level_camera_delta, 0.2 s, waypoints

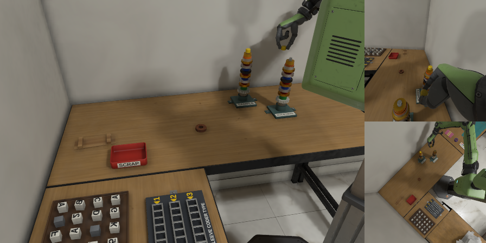R 424 420 1179, -12 90 -41, -96 0 29, 7, tips 15 32 124, 15 63 125, 6 45 64, -10 42 57. Base. Camera 704, -1 56 83, 100 2 0

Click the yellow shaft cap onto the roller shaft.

R501495482499482500493t500507498i501493498m500500500r500499501 B500500500
